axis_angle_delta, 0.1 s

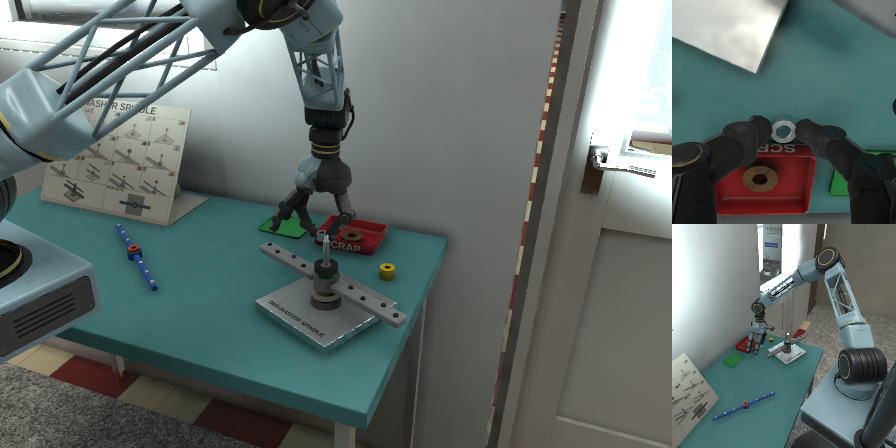R 711 -113 85, -1 5 -100, -23 97 5, 19, tips 0 -23 176, 30 101 173, 0 20 178, -30 102 173. Camera -197 -794 669, 73 52 -45, 58 -81 1

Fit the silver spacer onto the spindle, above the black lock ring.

position: -1.0 -0.8 2.4; rotation: 0.00 0.00 -1.00 9.6; gripper: 0.4; thumb: 0.0 0.6 -0.2; index: 0.0 -0.3 0.2; middle: 0.0 -1.0 -0.3; ring: 0.0 -0.2 0.1
